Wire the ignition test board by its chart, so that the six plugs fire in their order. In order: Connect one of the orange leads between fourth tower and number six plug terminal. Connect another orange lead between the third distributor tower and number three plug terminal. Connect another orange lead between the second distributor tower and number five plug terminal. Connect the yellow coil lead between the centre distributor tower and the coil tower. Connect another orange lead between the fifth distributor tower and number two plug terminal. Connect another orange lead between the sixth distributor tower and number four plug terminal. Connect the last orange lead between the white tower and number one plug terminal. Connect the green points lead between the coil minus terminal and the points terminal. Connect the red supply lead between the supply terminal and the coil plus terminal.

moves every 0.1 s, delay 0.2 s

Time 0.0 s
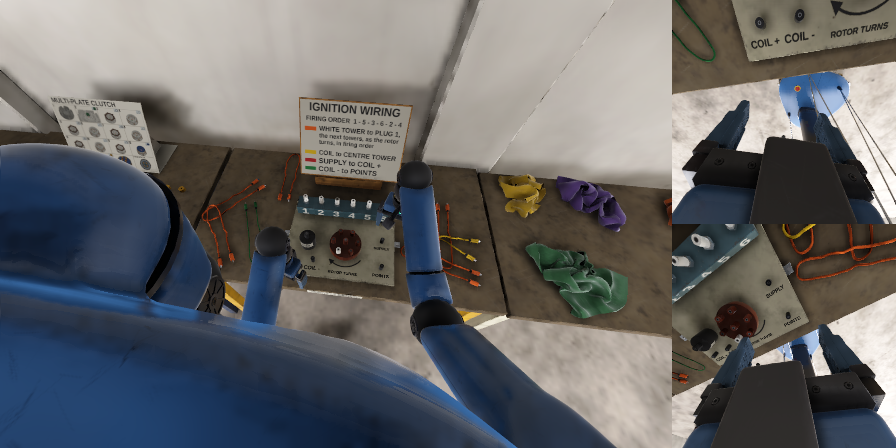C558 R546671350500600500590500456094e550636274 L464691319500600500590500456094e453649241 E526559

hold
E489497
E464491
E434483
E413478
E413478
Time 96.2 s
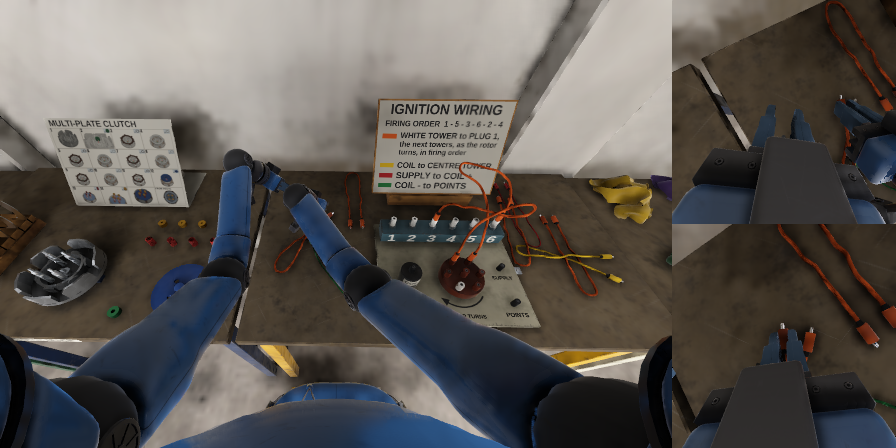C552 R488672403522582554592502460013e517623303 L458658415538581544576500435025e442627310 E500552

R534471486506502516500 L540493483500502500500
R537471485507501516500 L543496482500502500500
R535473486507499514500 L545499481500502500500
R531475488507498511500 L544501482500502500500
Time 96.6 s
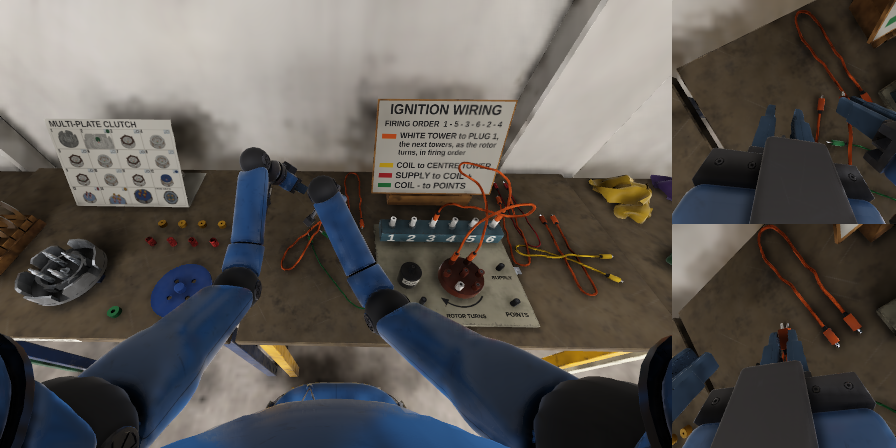C552 R500660398507581558588522458013e529636295 L473654408539581544574500433025e448631307 E500552

R525480490506498507500 L536507484500502500500
R518487493504499503500 L526513488
R508494498 L513517494
R501498500 L504516499
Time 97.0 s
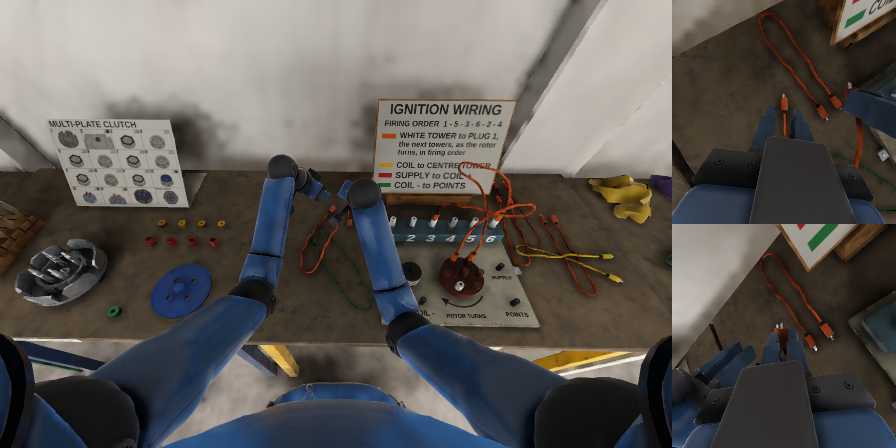C552 R513649392492575566584541463013e539644287 L491655401540581542572500431025e455635302 E500552

L500509500
hold
R500499500500500501500
hold
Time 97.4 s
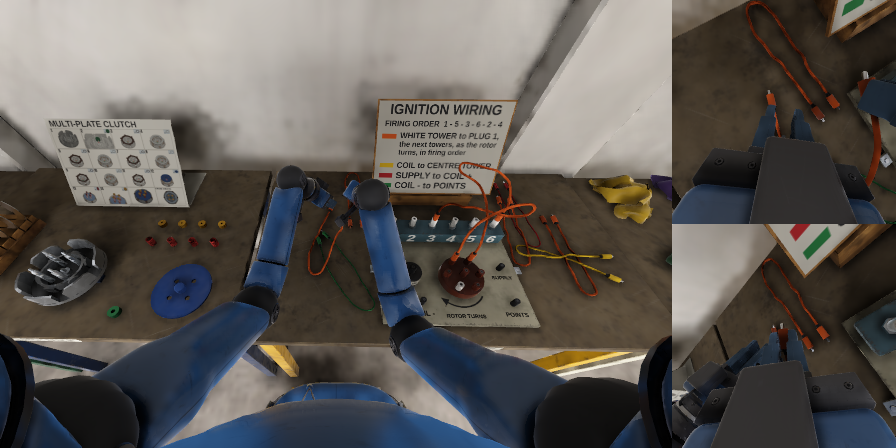C552 R516648391492574567583542464013e541644286 L495661399540581542572500431025e457637299 E500552

L500500500
hold
hold
R500500500 L499500500
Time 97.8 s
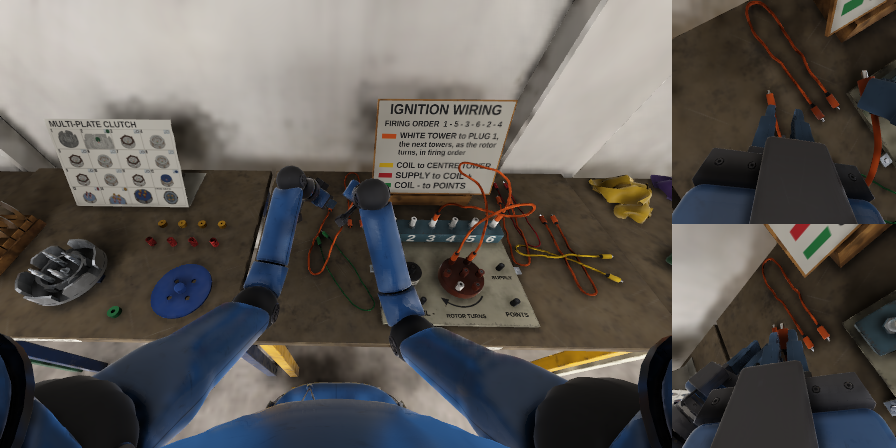C552 R516647391491574567583542464013e541644286 L495661399540581542572500431025e457637299 E500552

hold
hold
R504500498 L501493506500496500500
R509500495 L502489512500490500500
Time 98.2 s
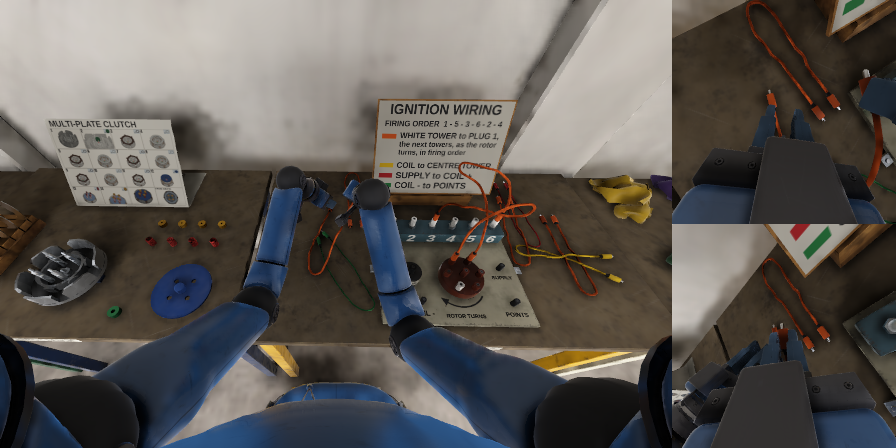C552 R516647391491574567583542464013e541644286 L495661399541581542572500431025e457637299 E500552

R512499494 L502494516501483499500
R513499495 L502503517502478499500
R510500495 L502505515502480499500
R507500496 L502505512502485499500
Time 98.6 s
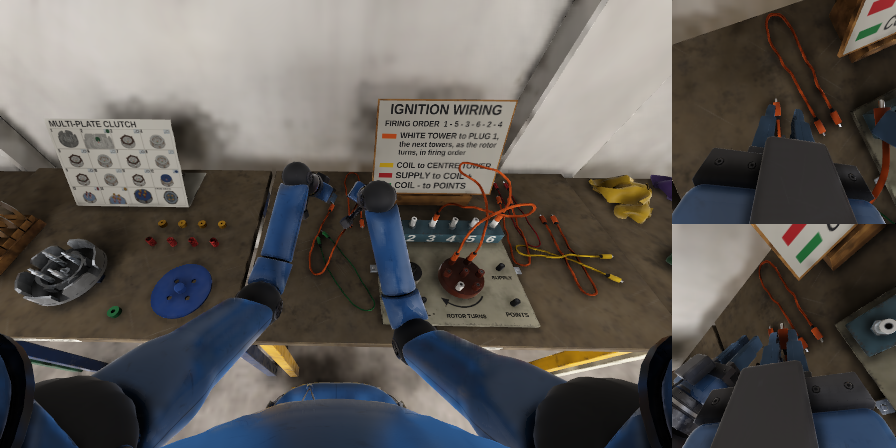C552 R520647389491574567583543464013e542645284 L496659405532580550584500446025e459635301 E500552

R504500498 L501503507502492499500
hold
hold
hold
